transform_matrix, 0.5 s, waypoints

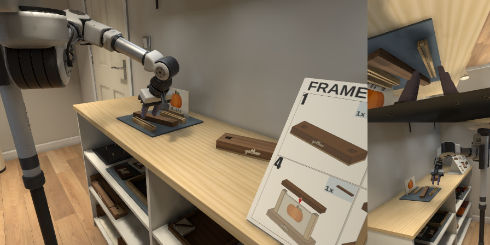R 507 270 73, -21 54 -81, -93 -36 0, 38. Base. Camera 395 -586 327, 27 91 -32, 96 -28 0
matrix: 0.294 -0.932 -0.212 0.507 -0.757 -0.363 0.544 0.270 -0.584 0.000 -0.812 0.073; gripper: 0.038
base: 0.000 0.000 0.000

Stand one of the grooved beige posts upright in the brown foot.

matrix: 0.291 -0.932 -0.215 0.516 -0.754 -0.362 0.548 0.246 -0.589 0.002 -0.808 0.067
